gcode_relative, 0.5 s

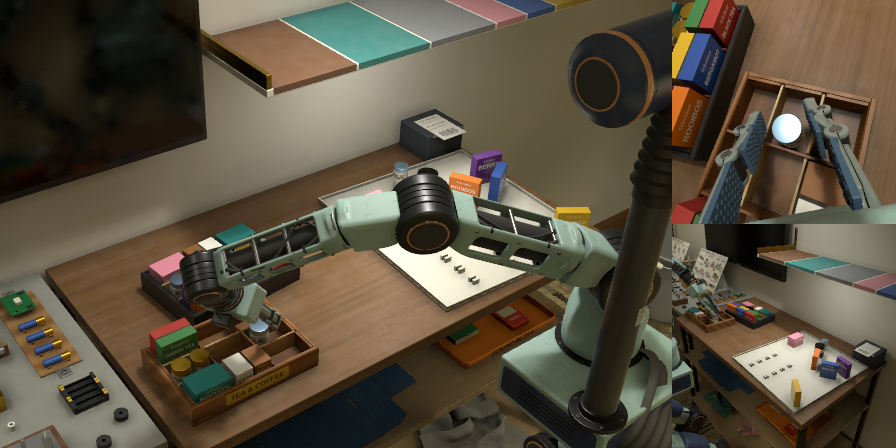R 463 408 88, 33 -55 -77, -86 -51 0, 47. Base. Camera -628 1072 1163, 66 -50 -56, -59 -81 3

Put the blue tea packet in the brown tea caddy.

G91 G1 X23.6 Y-99.4 Z21.3 A4.3 B2.4 C0.3 S46.6
